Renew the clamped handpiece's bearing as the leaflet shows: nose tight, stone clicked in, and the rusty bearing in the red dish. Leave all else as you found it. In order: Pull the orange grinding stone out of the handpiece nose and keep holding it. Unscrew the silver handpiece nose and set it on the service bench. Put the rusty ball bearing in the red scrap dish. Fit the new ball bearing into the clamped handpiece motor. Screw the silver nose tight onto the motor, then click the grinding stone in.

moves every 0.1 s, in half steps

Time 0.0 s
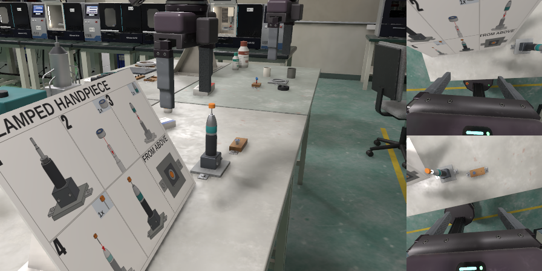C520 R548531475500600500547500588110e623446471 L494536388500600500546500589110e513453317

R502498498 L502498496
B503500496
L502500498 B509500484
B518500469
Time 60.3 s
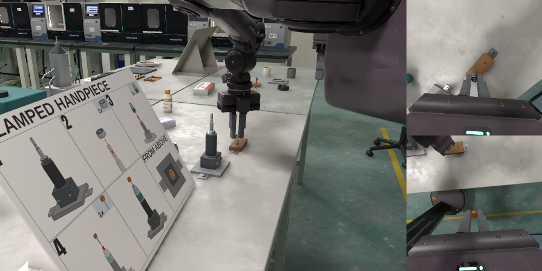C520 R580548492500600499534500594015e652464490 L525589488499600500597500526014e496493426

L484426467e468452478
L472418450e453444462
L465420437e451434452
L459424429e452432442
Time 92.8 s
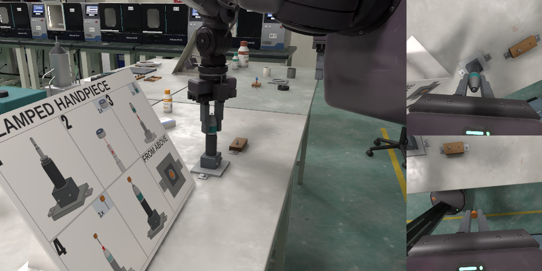C520 R580548492500600499534500594015e652464490 L505574456500600500584501555026e469480397

L500500498500524500500
L500500498500568500500
L500500498500598500500
L500500498500608500500e508478505
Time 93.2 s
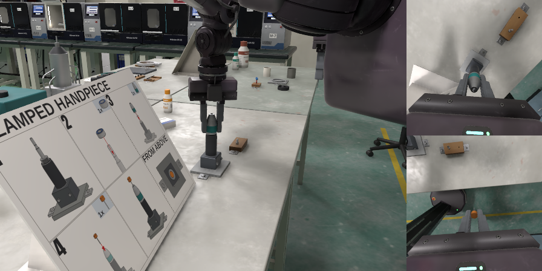C520 R580548492500600500534500594015e652464490 L505574456500600500600500502025e470478397

L500500498500608500500
L500500498500608500500e512476507
L500500496500608500500
L500500496500608502500
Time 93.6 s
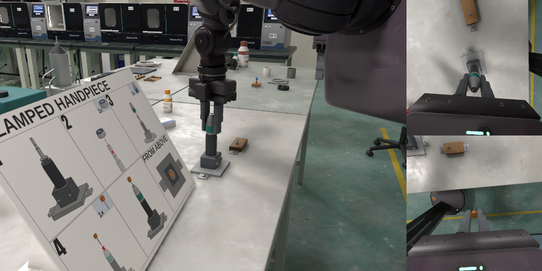C520 R580548492500600499534500594015e652464490 L505574456500600500569500428025e472472398

L500500496500608502500e515476509
L500500498500608500500
L500500496500608500500
L500500496500608500500e519474509
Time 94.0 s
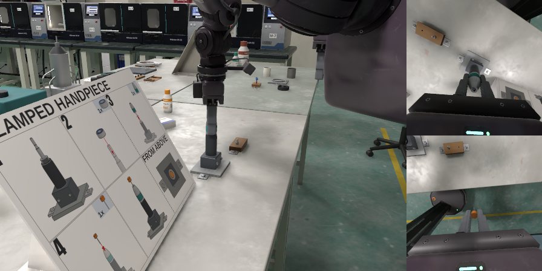C520 R580548492500600499534500594015e652464490 L505574456500600500493500400025e474467399

L500500496500608500500
L500500496500606500500e506494504
L500500496500608500500
L500500496500608500500e500504504
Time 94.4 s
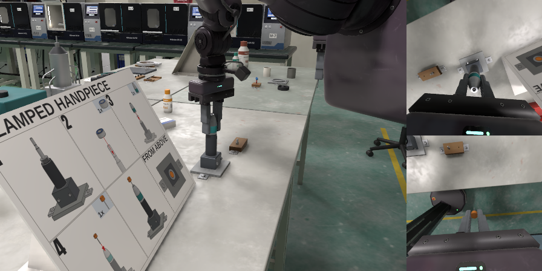C520 R580548492500600499534500594015e652464490 L505574456500600500422500438025e477463399

L500500496500608502500
L500500496500608500500e500508504
L500500496500608500500e496512502
L500500496500608500500e500508504
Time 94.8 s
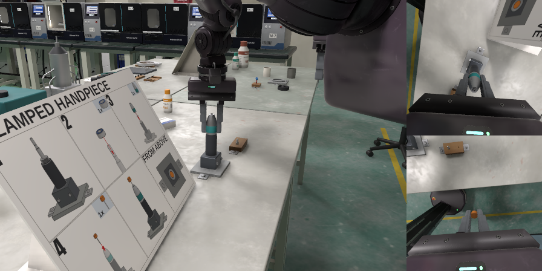C520 R580548492500600499534500594015e652464490 L505574456500600500400500505025e476464399

L500500496500608500500e502502504
L500500496500608500500e502502504
L500500496500608502500e502502504
L500500496500608502500e502504504
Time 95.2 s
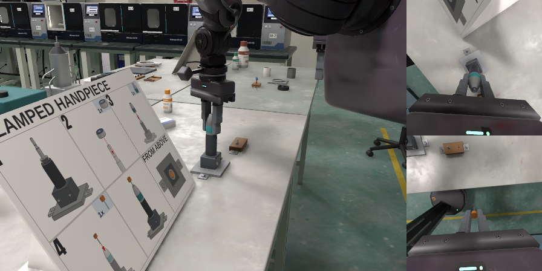C520 R580548492500600499534500594015e652464490 L506574456500600500445500583025e476464399

L500500496500608500500e502502504
L500500496500608500500e502502504
L500500496500608500500
L500500496500608500500
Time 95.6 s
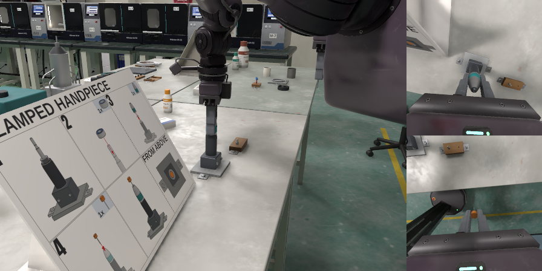C520 R580548492500600499534500594015e652464490 L506574456500600500524500597025e477463400

L500498496500582500510
L500498496500538500500
hold
hold
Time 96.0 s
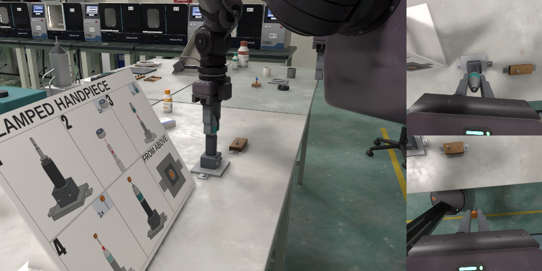C520 R580548492500600499534500594015e652464490 L506574456500600500550500587032e479461400

L500498496500500500500
hold
L498500500500476500500
L498500500500430500500
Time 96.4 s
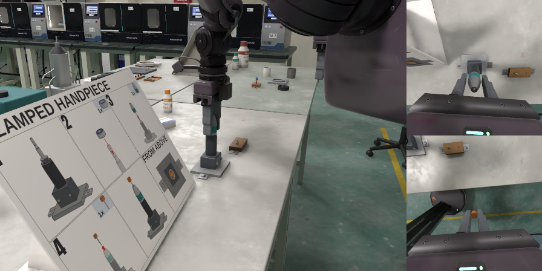C520 R580548492500600499534500594015e652464490 L506574456500600500536500593035e479461400

L500500498500402500500
L500498498502394500500
L500498496502392500500
L500498496500392500500e488524499
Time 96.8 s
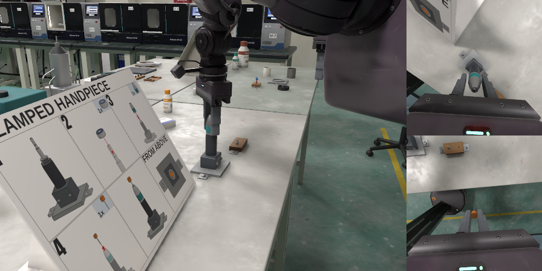C520 R580548492500600499534500594015e652464490 L506574456500600500457500590035e474467399

L500500498500392500500
L500500498500392500500
L500500498500392500500
L500498498500394500500e492520499
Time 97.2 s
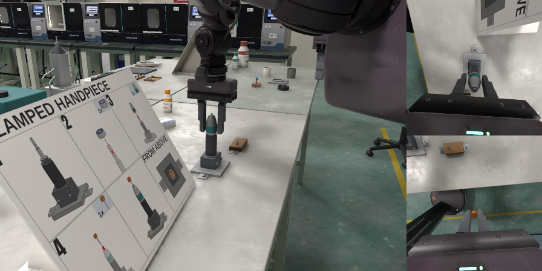C520 R580548492500600499534500594015e652464490 L505574456500600500404500529035e472473398

L500498496500392500500
L500498496502392500500
L500500498502392500500
L500500498500394500500e500512504
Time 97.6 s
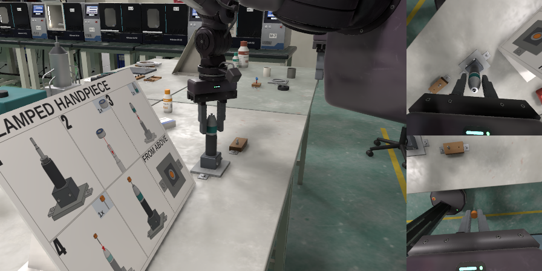C520 R580548492500600499534500594015e652464490 L506574456500600500414501449035e469478397

L500500498500418500500e508490507
L500498498500460500500
hold
hold
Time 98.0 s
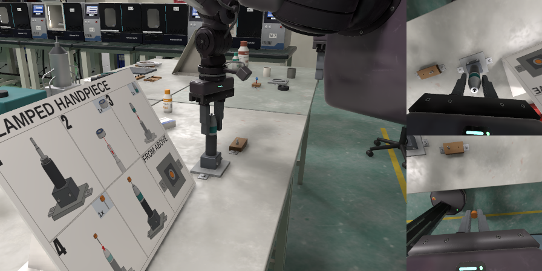C520 R580548492500600499534500594015e652464490 L506574456500600500431500427035e470477397

L500500496500502500464
hold
L500498498
L500498498
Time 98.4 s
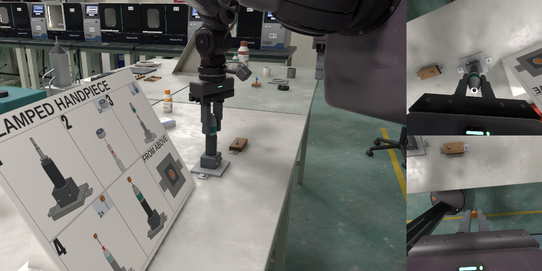C520 R580548492500600499534500594015e652464490 L506574456500600500431500428026e470477397

hold
hold
L500498498500522500500
L500498498500560500500
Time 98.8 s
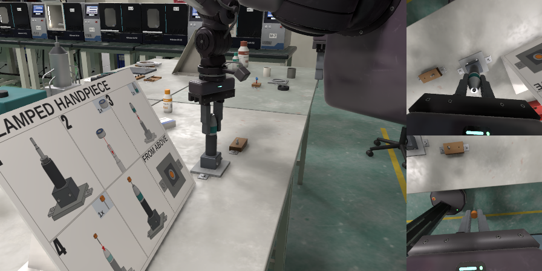C520 R580548492500600499534500594015e652464490 L506574456500600500422500438026e470477397

L500498498500588500500
L500498498500596500500e512476507
L500498498500596500500
L500498498500596500500
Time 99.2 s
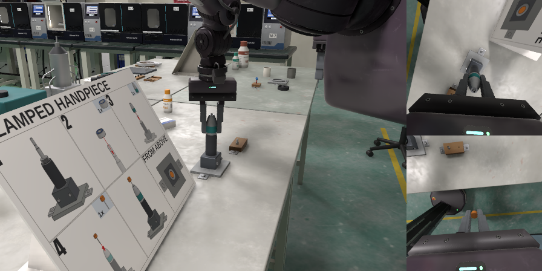C520 R580548492500600500534500594015e652464490 L505574456500600500400500506026e472472398

L500498498500596500500
L500498498500598500500e515478509
L500498498500596500500
L500498498500596500500
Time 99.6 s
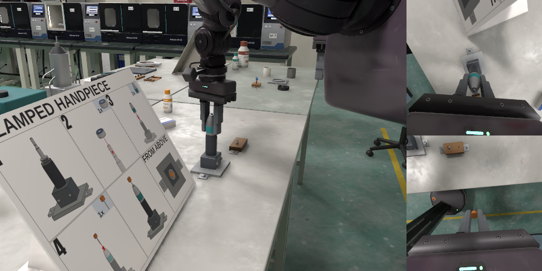C520 R580548492500600500534500594015e652464490 L505574456500600500430500572026e475467399

L500498498500596500500
L500498498500596500500e510490507
L500498496500598500500
L502498496500598500500
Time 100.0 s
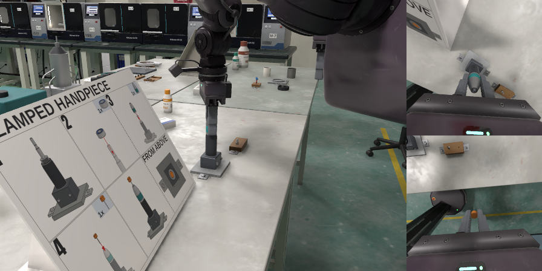C520 R580548492500600499534500594015e652464490 L505574456500600500497500600026e477464400

L502498496500576500500
L500498496500536500500
hold
hold
L498498498500502500514
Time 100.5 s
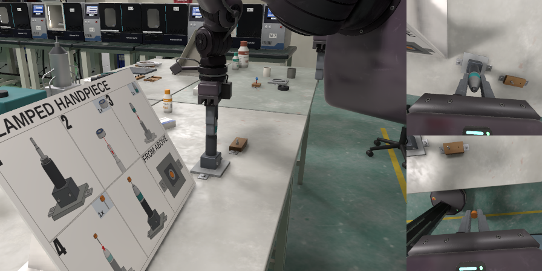C520 R580548492500600499534500594015e652464490 L506574456500600500521500598026e478462400

hold
hold
hold
hold
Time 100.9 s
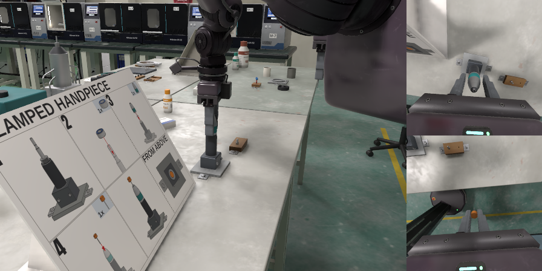C520 R580548492500600499534500594015e652464490 L505574456500600500522500598040e478462400

L500500496
R496498496 L500496496
R481498487 L500482496
R460496477 L500462496
R434494465500500498500e423470510 L498436498500498500500
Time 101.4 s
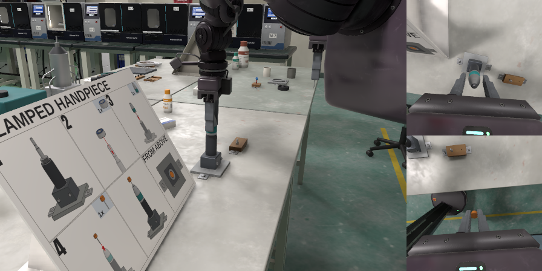C520 R576548490500600500534500594015e647463491 L506570456500600500522500598040e478459398

R415494456e401468509 L490420497500494500500
R405496451e393476506 L464426499500488500500
R403496451498500500500e392482500 L436440501500482500500
R403494453498500498500 L417456504500478500500
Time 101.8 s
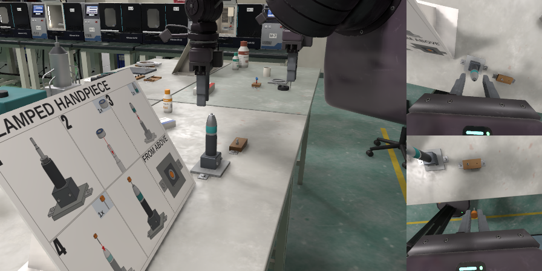C520 R556547480502600499534500594015e625456492 L498555456500600500513500599040e478452390

R403494453 L411468505500476500500
R405496451498500500500 L407474505500474500500
R405496451498500500500e398498470 L407478505500474502500
R405496453e399498460 L408480503500474502500
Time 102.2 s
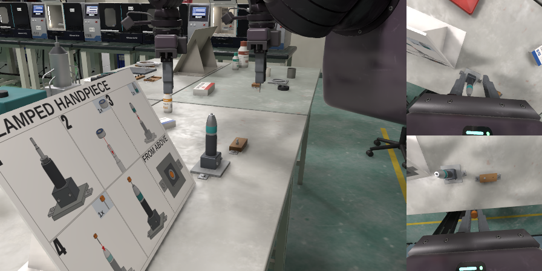C520 R534546469504600498534501594015e601455487 L477549458500600500494500600040e476452386

R407496453500500500500e401506455 L409482505500474500500
R407502453e404514449 L411486505500474500500
R411510455500500500500e408518443 L417492506500476502500
R430522465500500500500 L440504504500476502500e492528521
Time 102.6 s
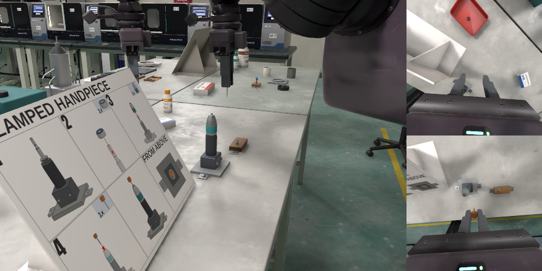C520 R512547459505600498535500594015e580457475 L457546459501600500474500597040e476454388

R452530476 L466516501500480502500e485536517
R479526488 L488512501500488502500
R498520498
R506510500
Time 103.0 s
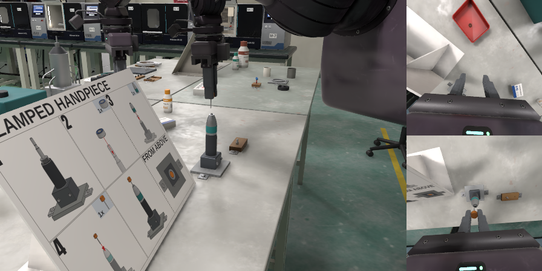C520 R505553456505600498534500594015e573461471 L451549459500600500464501593040e473459389

R504500498500500500500
R502498498
hold
hold
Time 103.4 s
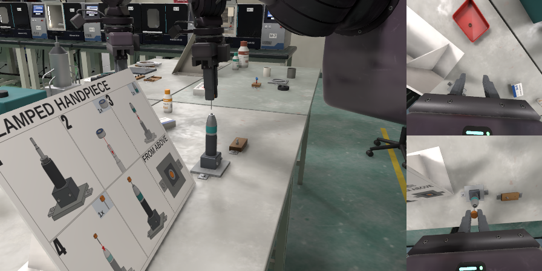C520 R505553456506600498534500594015e573462471 L451548459500600500465500594040e473459389

hold
R506498500 L506498500
R508500503 L508498503
hold
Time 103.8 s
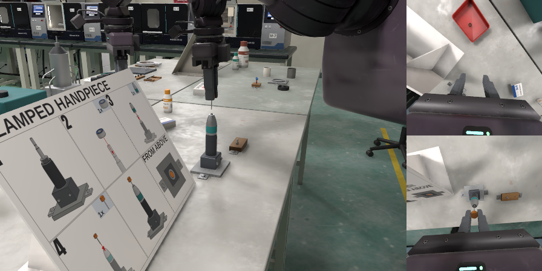C520 R505553456506600498534500594015e573462472 L452548460500600500465500594040e473459389

hold
L504498498
hold
R504500498
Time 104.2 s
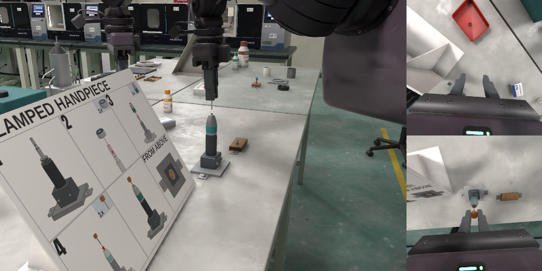C520 R506553456506600498534500594015e573462472 L452548460500600500465500594040e473459389

R504508498
R502514498
R502516498
R504512500
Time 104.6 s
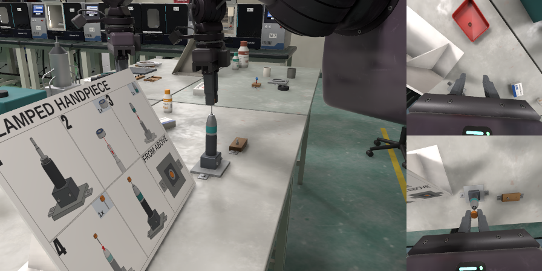C520 R505557456506600498534500594015e572463472 L452548460500600500465500594040e473459389

hold
hold
hold
R504506498
R504512498
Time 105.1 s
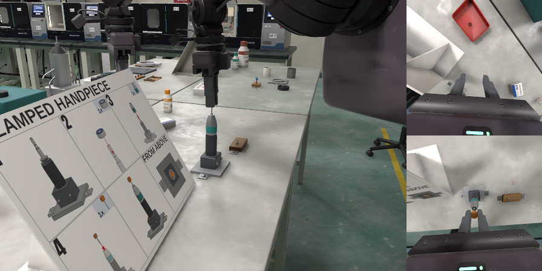C520 R506558456506600498534500594015e572464472 L452548460500600500465500594040e473459389

R502514498
R502512500
R504514498
R504518498
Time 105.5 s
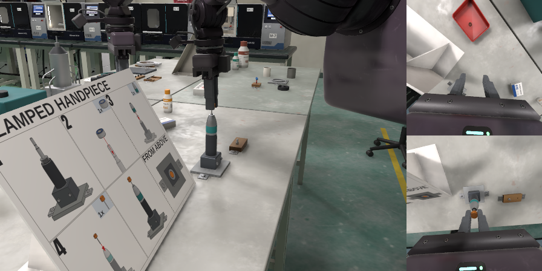C520 R506559456505600498535500594015e572465472 L452548460500600500465500594040e473459389

hold
hold
R504506498
R504500498
